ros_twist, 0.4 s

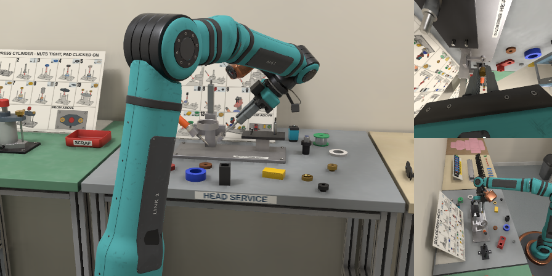R 673 56 118, -26 66 -70, -83 -53 -19, 14. Camera -568 -568 468, 82 49 -28, 51 -86 0

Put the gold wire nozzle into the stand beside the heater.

twist: {linear: {x: -0.012, y: 0.027, z: -0.026}, angular: {x: -0.02, y: 0.00, z: 0.00}}
gripper: {position: 0.000}
